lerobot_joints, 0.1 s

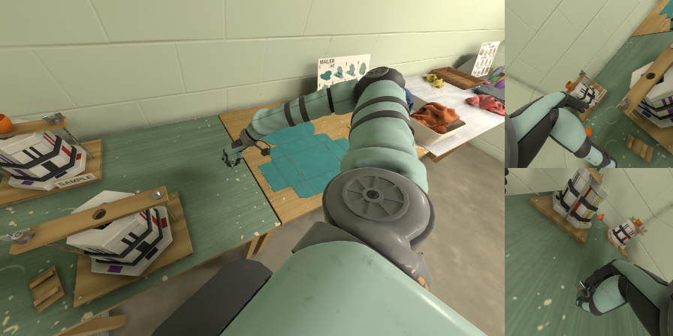R joints 77 89 -98 109 128 -27 -40, 448 -308 71, 0 0 -100, 54 84 0, 10, tips 13 28 104, 18 52 105, 3 49 105. L joints 74 101 -44 131 114 -76 59, 421 263 323, 0 0 -100, -94 33 0, 81, tips 13 11 103, 18 -88 105, 3 -90 105. Torso joints 232. Base. Head -42 46. Camera 124 -55 570, 41 -47 -78, -66 -74 9
{"right_j1.pos": 76.6, "right_j2.pos": 89.0, "right_j3.pos": -97.6, "right_j4.pos": 108.9, "right_j5.pos": 128.0, "right_j6.pos": -27.2, "right_j7.pos": -40.4, "right_grip.pos": 13, "right_thumb_x.pos": 13.1, "right_thumb_y.pos": 27.7, "right_thumb_z.pos": 104.2, "right_index_x.pos": 17.6, "right_index_y.pos": 51.8, "right_index_z.pos": 105.4, "right_middle_x.pos": 3.1, "right_middle_y.pos": 49.3, "right_middle_z.pos": 105.3, "left_j1.pos": 74.1, "left_j2.pos": 101.3, "left_j3.pos": -43.6, "left_j4.pos": 131.3, "left_j5.pos": 114.2, "left_j6.pos": -76.3, "left_j7.pos": 59.0, "left_grip.pos": 100, "left_thumb_x.pos": 12.7, "left_thumb_y.pos": 10.8, "left_thumb_z.pos": 102.8, "left_index_x.pos": 17.6, "left_index_y.pos": -87.9, "left_index_z.pos": 104.6, "left_middle_x.pos": 3.3, "left_middle_y.pos": -89.7, "left_middle_z.pos": 105.4, "t1.pos": 231.6, "forward.pos": 0.0, "left.pos": 0.0, "turn_left.pos": 0.0, "pan.pos": -42.1, "tilt.pos": 45.7}

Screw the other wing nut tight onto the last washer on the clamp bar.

{"right_j1.pos": 84.8, "right_j2.pos": 92.4, "right_j3.pos": -97.2, "right_j4.pos": 114.1, "right_j5.pos": 128.3, "right_j6.pos": -35.0, "right_j7.pos": -32.3, "right_grip.pos": 0, "right_thumb_x.pos": 14.1, "right_thumb_y.pos": 41.2, "right_thumb_z.pos": 99.7, "right_index_x.pos": 17.6, "right_index_y.pos": 42.3, "right_index_z.pos": 101.9, "right_middle_x.pos": 3.3, "right_middle_y.pos": 45.6, "right_middle_z.pos": 103.9, "left_j1.pos": 74.2, "left_j2.pos": 101.3, "left_j3.pos": -43.6, "left_j4.pos": 131.2, "left_j5.pos": 114.2, "left_j6.pos": -76.3, "left_j7.pos": 58.9, "left_grip.pos": 100, "left_thumb_x.pos": 12.7, "left_thumb_y.pos": 10.9, "left_thumb_z.pos": 102.8, "left_index_x.pos": 17.7, "left_index_y.pos": -89.1, "left_index_z.pos": 104.6, "left_middle_x.pos": 3.4, "left_middle_y.pos": -90.1, "left_middle_z.pos": 104.9, "t1.pos": 231.3, "forward.pos": 0.0, "left.pos": 0.0, "turn_left.pos": 0.0, "pan.pos": -42.1, "tilt.pos": 45.7}
